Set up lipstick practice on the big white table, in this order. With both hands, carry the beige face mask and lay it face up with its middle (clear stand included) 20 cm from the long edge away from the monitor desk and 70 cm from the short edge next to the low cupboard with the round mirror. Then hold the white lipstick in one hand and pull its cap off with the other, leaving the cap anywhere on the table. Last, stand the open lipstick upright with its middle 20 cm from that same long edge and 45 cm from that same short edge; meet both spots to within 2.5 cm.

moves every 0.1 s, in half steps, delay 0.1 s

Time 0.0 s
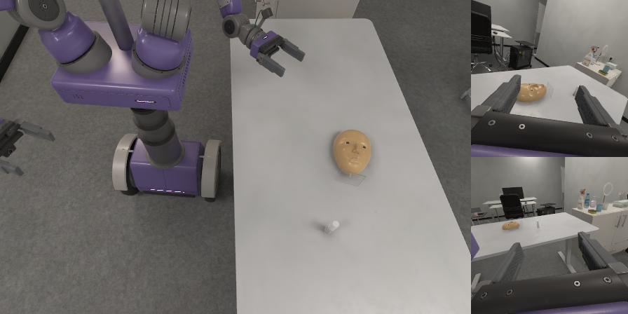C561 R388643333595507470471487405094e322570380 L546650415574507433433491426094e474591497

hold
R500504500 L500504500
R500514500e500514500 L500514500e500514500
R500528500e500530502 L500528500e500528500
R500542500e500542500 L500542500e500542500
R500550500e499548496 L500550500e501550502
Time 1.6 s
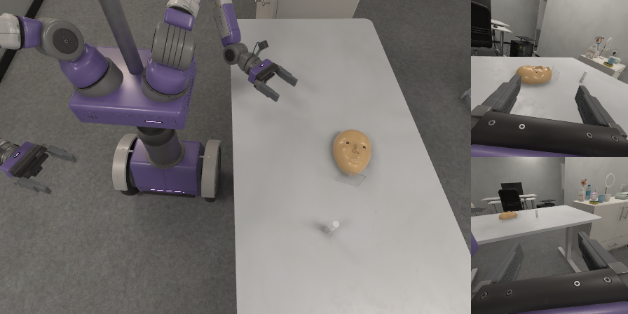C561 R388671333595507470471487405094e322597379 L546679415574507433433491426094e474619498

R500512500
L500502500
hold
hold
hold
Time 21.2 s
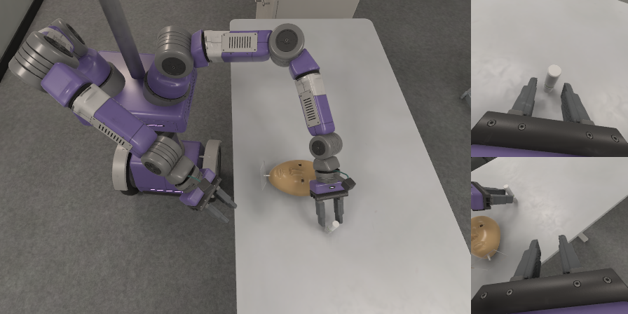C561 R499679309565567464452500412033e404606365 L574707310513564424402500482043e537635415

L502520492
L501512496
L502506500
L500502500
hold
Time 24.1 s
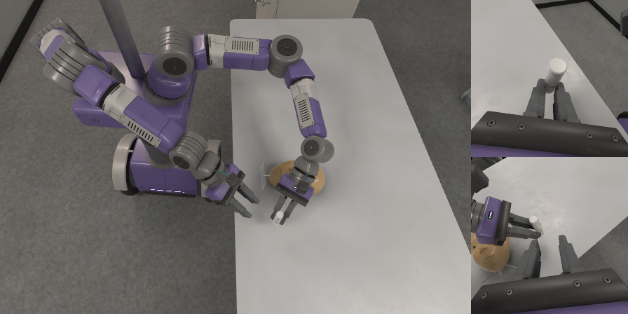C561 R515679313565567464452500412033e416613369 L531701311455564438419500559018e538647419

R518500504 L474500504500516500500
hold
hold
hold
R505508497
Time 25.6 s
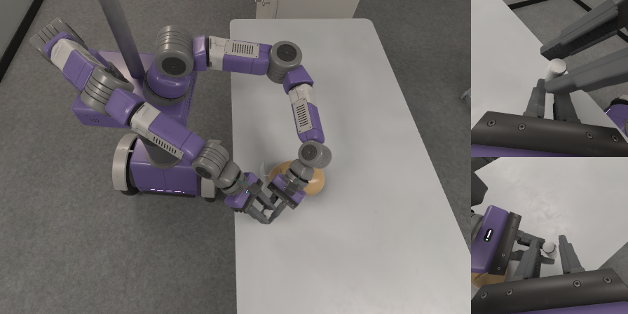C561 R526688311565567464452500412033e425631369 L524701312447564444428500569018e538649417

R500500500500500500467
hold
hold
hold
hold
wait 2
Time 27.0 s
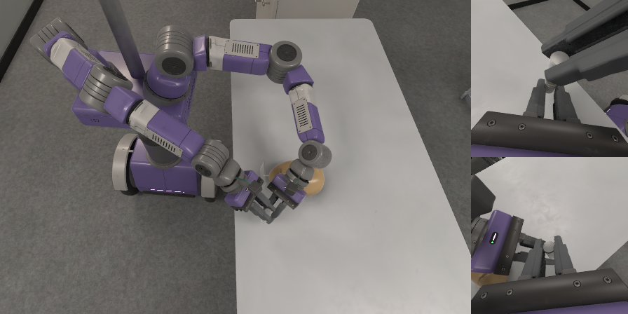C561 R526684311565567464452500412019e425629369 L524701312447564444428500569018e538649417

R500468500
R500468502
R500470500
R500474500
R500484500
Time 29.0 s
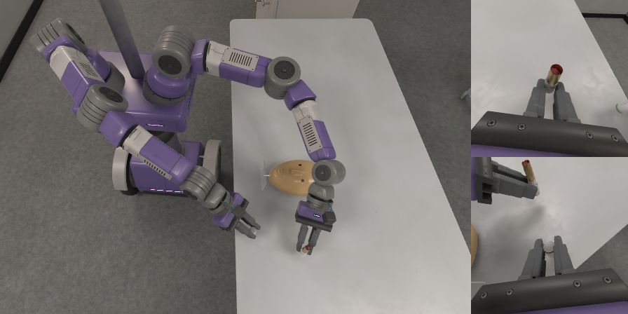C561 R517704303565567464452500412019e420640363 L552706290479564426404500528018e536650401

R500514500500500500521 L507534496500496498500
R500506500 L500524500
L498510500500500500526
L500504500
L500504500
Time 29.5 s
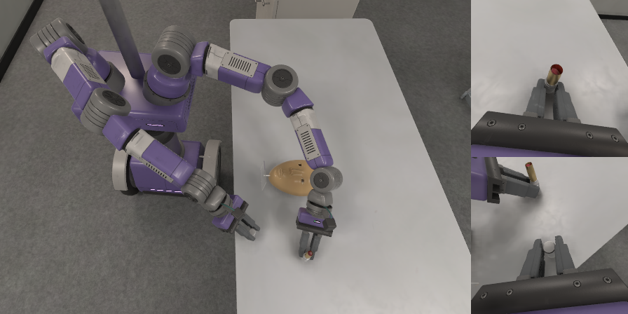C561 R517707303565567464452500412029e420644364 L554712288482564426403500524018e534655398

hold
hold
hold
hold
hold
R495490503 L502490509
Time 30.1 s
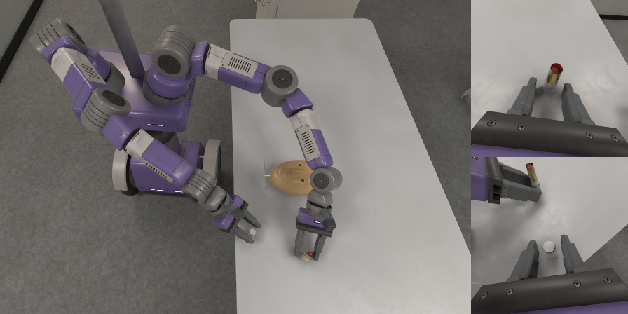C561 R517707303565567464452500412040e420644364 L554712288482564426403500524044e534655398

R488480507500500500503 L504480517500500500504
R479468512 L506468526
R472460516500500500523 L507458530500500500522
R465446519 L508444537e510462545
R460434522500500500540e485444501 L509432541500500500535e510458547
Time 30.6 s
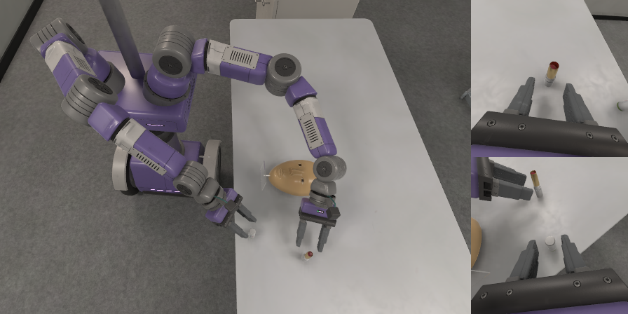C561 R512700306565567464452500412048e416631362 L555704295482564426403500524057e536650404

R458428523500500500528e464412512 L509426541e508454545
R455436525502500500524e465414519 L507432539502500500515
R469438518e472432516 L507438530500500500500
R478464513e477462509 L505462524
R490480506e487480505 L504480509
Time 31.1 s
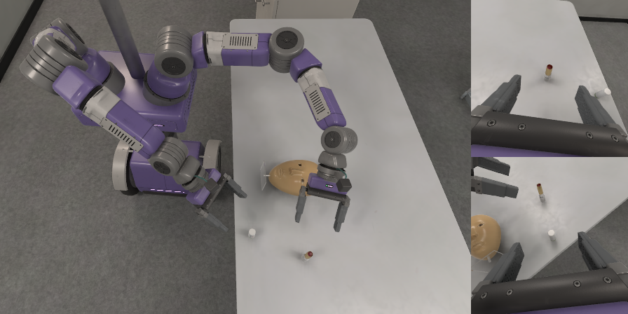C561 R502682312565567464452500412094e407608366 L557686305482564426403500524094e538638415

Re496494501
R500500500
hold
hold
hold
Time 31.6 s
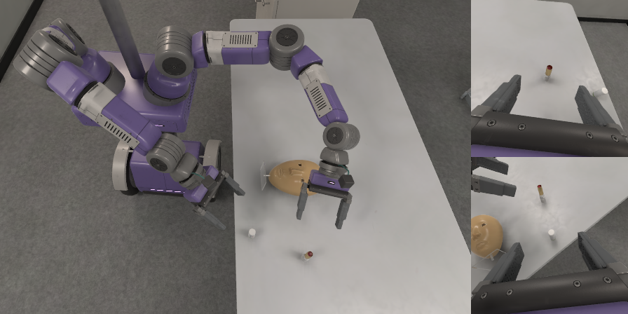C561 R501681312565567465452500412094e406606366 L558685305482564426403500524094e538636417

hold
hold
hold
hold
hold
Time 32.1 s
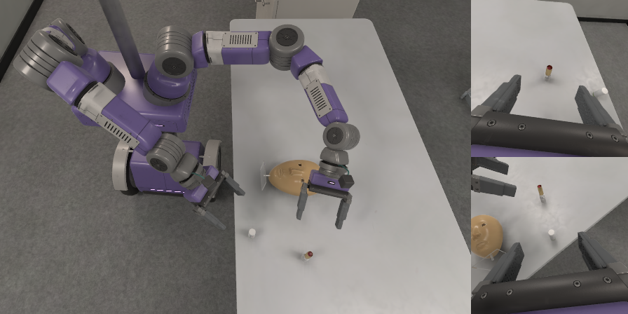C561 R501681312565567465452500412094e406606366 L558685305482564426403500524094e538636417

done
